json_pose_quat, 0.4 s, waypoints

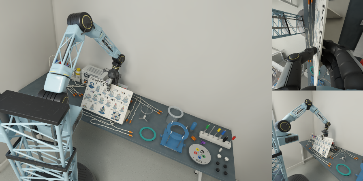R 596 -193 1029, -41 9 -91, 89 -19 -42, 0, tips 0 -13 175, 30 10 177, 0 9 178, -30 8 177. Base. Camera -588 -432 2015, 78 1 -62, 15 -97 17
{"arm": {"position": [0.596, -0.193, 1.029], "rotation": [0.166, -0.759, -0.616, 0.133], "gripper": 0.000, "thumb": [0.000, -0.013, 0.175], "index": [0.030, 0.010, 0.177], "middle": [0.000, 0.009, 0.178], "ring": [-0.030, 0.008, 0.177]}, "base": [0.000, 0.000, 0.000]}

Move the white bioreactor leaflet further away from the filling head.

{"arm": {"position": [0.596, -0.193, 1.043], "rotation": [0.163, -0.759, -0.616, 0.130], "thumb": [0.000, -0.001, 0.170], "index": [0.030, 0.004, 0.175], "middle": [0.000, 0.002, 0.175], "ring": [-0.030, 0.002, 0.175]}, "base": [0.000, 0.000, -0.001]}
